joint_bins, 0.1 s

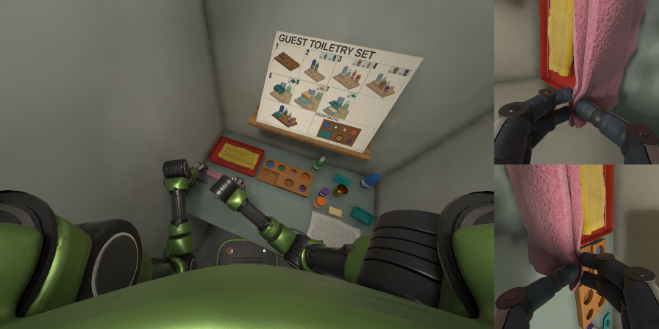R joints -53 1 108 -6 -107 73, 416 40 960, 66 -27 -70, 64 -27 72, 0, tips 0 -7 141, 12 11 145, -12 9 145. L joints 8 -10 119 3 -104 -30, 492 224 960, 67 -27 -70, -64 26 -72, 2, tips 0 8 141, 12 -11 146, -12 -11 146. Torso joints 723. Base. Head 0 60. Camera 99 1 1712, 50 0 -87, 0 -100 0

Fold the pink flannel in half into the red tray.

130 129 127 128 128 126 0 128 128 128 128 128 128 128 128 128 126 131 125 128 128 130 0 128 128 128 128 128 128 128 128 128 128 128 128 128 128 128
